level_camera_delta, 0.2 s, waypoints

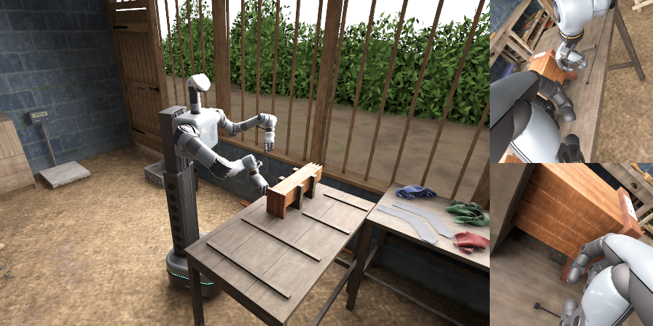R 108 934 1463, 0 100 0, 63 0 -78, 9, tips 17 29 108, 26 64 109, 6 44 75, -13 41 67. L 153 776 1757, -1 100 0, 5 0 100, 6, tips 17 -30 107, 25 -62 109, 6 -44 75, -13 -41 66. Base. Camera 1815, 0 44 90, 100 0 0

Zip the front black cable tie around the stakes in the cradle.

R501553499500500499499t500500500i501500500m500499499r500500500 L500500500501500500501t499500500i500499500m500500500r500500500 B500500499
